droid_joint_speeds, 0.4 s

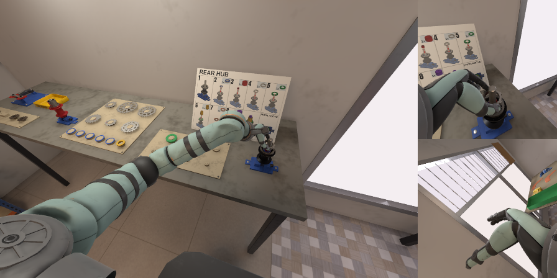R joints 48 138 11 141 -136 86 -18, 346 -276 588, 96 27 9, 28 -96 -4, 81, tips 13 -10 103, 18 89 104, 3 90 105. L joints 52 22 -38 96 56 -74 94, 543 -47 135, -1 -65 -76, -100 1 0, 22, tips 13 -15 104, 13 -62 105, 5 -37 53. Torso joints 296. Base. Head 18 41. Camera 110 25 548, 67 24 -70, 31 -95 -2

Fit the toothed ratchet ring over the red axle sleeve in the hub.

[0.00, 0.00, 0.00, 0.00, 0.00, 0.00, 0.00, 0.00, 0.000, 0.000, 0.000, 0.000, 0.000, 0.000, 0.000, 0.000, 0.000, -0.06, -0.01, -0.03, -0.02, -0.07, 0.08, -0.04, 0.92, 0.000, 0.000, 0.000, 0.000, 0.000, 0.000, 0.000, 0.000, 0.000, 0.000, 0.000, 0.000, 0.000, 0.00, 0.00]
